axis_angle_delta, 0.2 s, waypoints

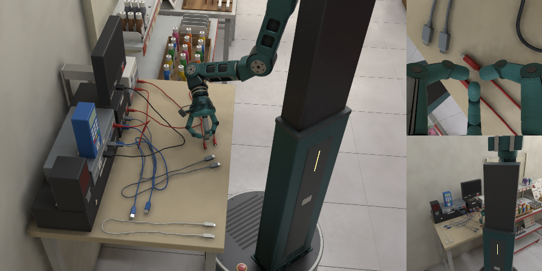R 157 231 25, -42 17 -89, 83 -34 -45, 17, tips 0 -17 136, 15 8 136, -14 8 136. Base. Camera -850 950 1220, 59 -42 -69, -57 -82 1

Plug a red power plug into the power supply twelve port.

position: -0.2 0.1 -1.4; rotation: 0.03 0.02 1.00 6.0; gripper: 1.7; thumb: 0.0 0.0 0.0; index: 0.0 0.0 0.0; middle: 0.0 0.0 0.0
base: 0.0 0.0 0.0
